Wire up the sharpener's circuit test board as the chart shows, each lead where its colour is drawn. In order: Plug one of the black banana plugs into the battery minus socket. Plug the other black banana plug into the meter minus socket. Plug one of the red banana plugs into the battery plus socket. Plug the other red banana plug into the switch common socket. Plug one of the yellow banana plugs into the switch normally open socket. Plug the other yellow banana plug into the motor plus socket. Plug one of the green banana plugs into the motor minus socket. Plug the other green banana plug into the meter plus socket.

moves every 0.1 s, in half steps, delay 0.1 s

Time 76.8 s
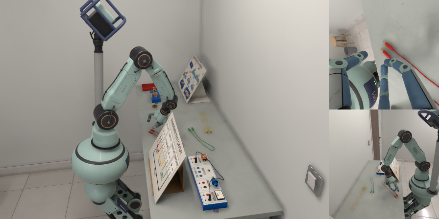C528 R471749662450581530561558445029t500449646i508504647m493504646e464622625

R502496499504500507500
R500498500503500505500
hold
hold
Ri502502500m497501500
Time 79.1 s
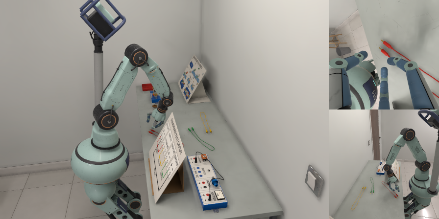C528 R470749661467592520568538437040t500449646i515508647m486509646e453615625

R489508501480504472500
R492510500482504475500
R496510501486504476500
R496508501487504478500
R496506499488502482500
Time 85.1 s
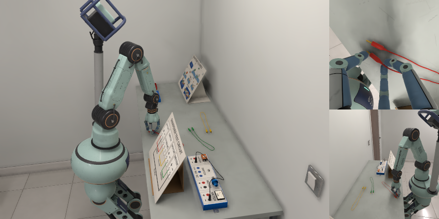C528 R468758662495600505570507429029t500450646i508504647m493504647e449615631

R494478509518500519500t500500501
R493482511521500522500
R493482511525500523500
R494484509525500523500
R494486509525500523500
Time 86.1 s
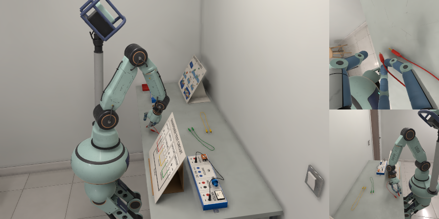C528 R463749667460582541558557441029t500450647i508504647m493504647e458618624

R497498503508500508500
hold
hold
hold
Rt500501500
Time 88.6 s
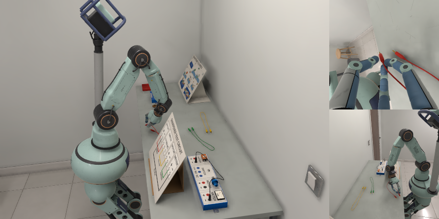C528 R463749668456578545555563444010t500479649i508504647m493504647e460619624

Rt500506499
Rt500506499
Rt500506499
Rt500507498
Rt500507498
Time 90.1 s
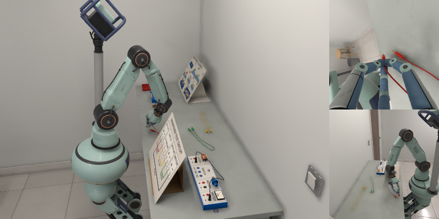C528 R463749668456578545555563444000t500492647i507504647m493504647e460619624

hold
hold
R502478501
R506448500498502501500
R511422497494504500500
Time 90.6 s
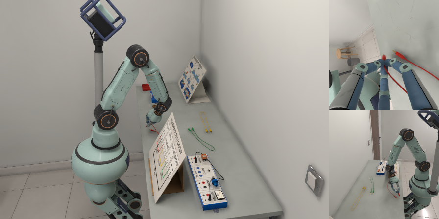C528 R463743668457578545554562444000t500492647i507504647m493504647e456616622

R516408494492504500500
R521402489491506502500
R527402484491508502500
R533404478487508501500
R538406473485508502500
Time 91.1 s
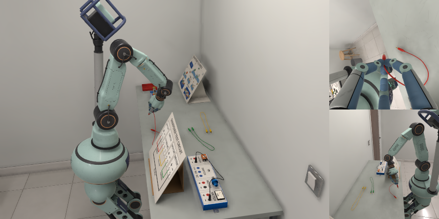C528 R469720665459582541551558436000t500492647i507504647m493504647e440607615

R542414466485510502500
R551420457484514500500
R555430448482516499500
R558442443479516501500
R564454436477518500500
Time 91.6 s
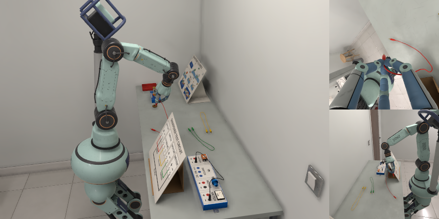C528 R484696651465588532541545420000t500492647i507504647m493504647e430604609

R568466431478518498500
R567480427478518496500
R568492423476520496500
R568504423476522496500
R568512423477522494500m508496495
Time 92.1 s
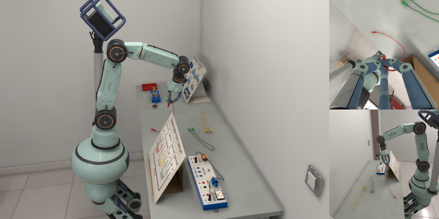C528 R501691633472594520527528408000t500492647i507504647m493504647e435606609

R564522422477522492500i491495495
R562530423479520492500
R560540423479520492500
R558546422479522492500
R553552425480522491500
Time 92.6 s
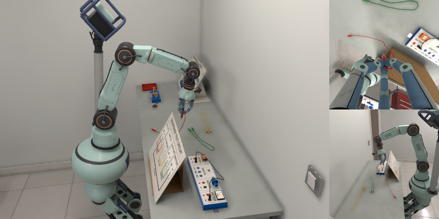C528 R520699609481598505506506400000t500492647i507504647m493504647e449610607

R549558426480522489500
R543566431480520489500
R538572434480520489500
R530580440482522489500
R520586447485520488500
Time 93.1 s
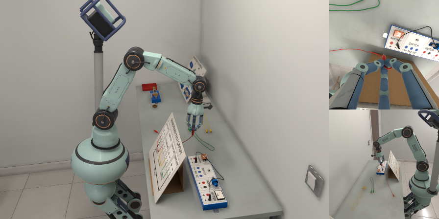C528 R531717591490599491485490402000t500492647i508504647m493504647e459616603

R504584460487516488500
R492576475488514491500
R490564489491508494500
R497552497
R500534500
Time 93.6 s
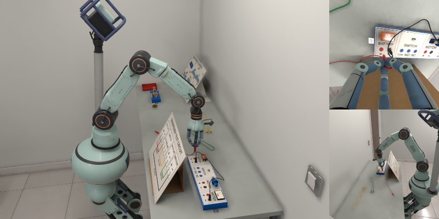C528 R531736584495599484474483405000t500492647i507504647m493504647e465620602

R500514500
hold
hold
hold
hold
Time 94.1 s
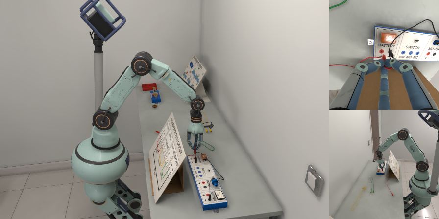C528 R531738584495599484474483405000t500492647i508504647m493504647e466621602

hold
R499500502
R503504505
R504506507
R506506508
R506506508
R504506507
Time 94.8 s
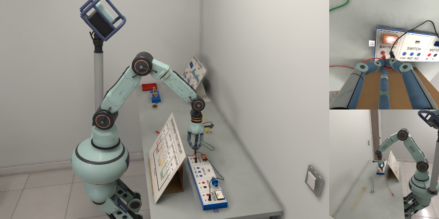C528 R532739586495599484474483405000t500492647i508504647m493504647e468622603

R499508504
R496508499
R497508497
R497506497
R495506497
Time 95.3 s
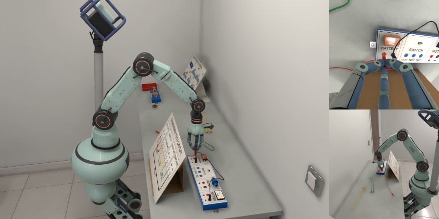C528 R532741586495599484474483405000t500492647i508504647m493504647e468623603

R495506497
R496506499
R496508499
R496508499
R497506497
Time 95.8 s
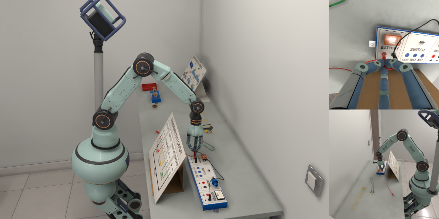C528 R530743585495599484474483405000t500492647i508504647m493504647e468623602

R497506497
R496508499
R500500500
hold
R502500501
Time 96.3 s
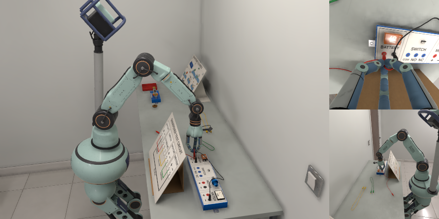C528 R530743585495599484474483405000t500492647i508504647m493504647e468623602

hold
hold
hold
hold
R501502498507500498500
R502502494516500496500
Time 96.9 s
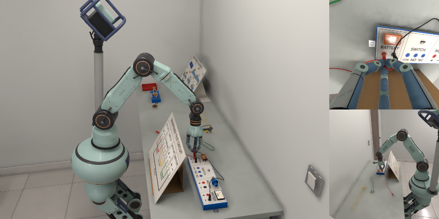C528 R530743585495599484475484405000t500493647i507504647m493504647e468623602

R500502492518500496500
R502502492516502496500
R502504494511500497500
R501508498505500497500
R500508500
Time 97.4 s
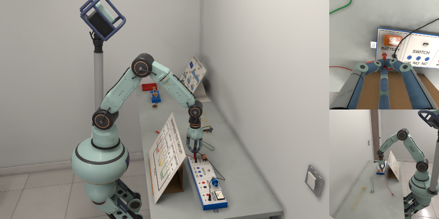C528 R530744584499600497474496404000t500493647i507504647m493504647e467622599

hold
R501506498
R500506500
R500508500
R502510501
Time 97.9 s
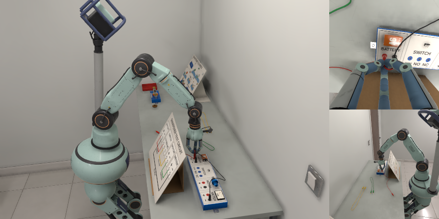C528 R530744584499600497474497404000t500493647i507504647m493504647e468622599

Rm508495495
R500510500t500507496i490494494m509494494
R500512500t500508496i489493494m510494494
R500514500t500509495i488493493m511493493
R500514500
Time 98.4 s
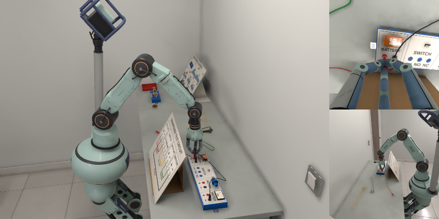C528 R530745584499600497474497404000t500493646i507504647m493504646e468623598

R500516500
R500516500
R500518500
hold
R500520500
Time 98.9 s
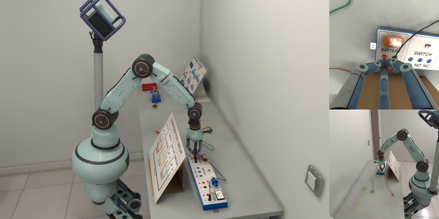C528 R531746584500600497474497404000t500493646i507504646m493504646e469623598

R500520500
R500516500
R500518500
R500520500
R500522500
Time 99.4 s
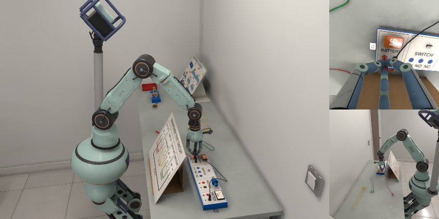C528 R530747584500600497474497404000t500493646i507505646m493505646e469624598

R502500501
hold
Ri487492493
Rt500508496i488493494m511493494
Rt500509496i487493493m512493493
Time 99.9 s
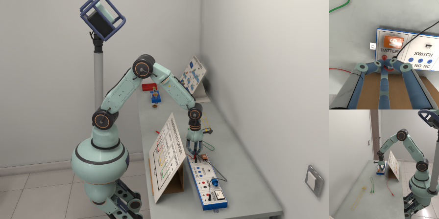C528 R531746584499600497474497404000t500493647i508505647m493505647e469623598

hold
R499506502
R499508502
R500510500
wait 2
R500504500
R499498502
R499496502
